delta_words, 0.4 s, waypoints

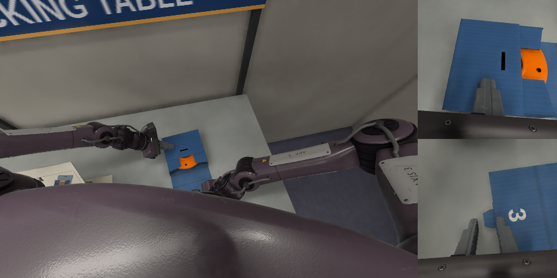R -28 732 111, -45 89 -9, -23 -2 97, 26. L -163 706 338, 65 74 20, 29 0 -96, 0. Base. Head 12 62. Camera 772, 0 88 47, 100 0 0

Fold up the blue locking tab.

R left 7 up 2 near 1 tipnear 1 ccw 3 tipleft 16 L right 1 down 5 near 1 tipaway 0 B500500500
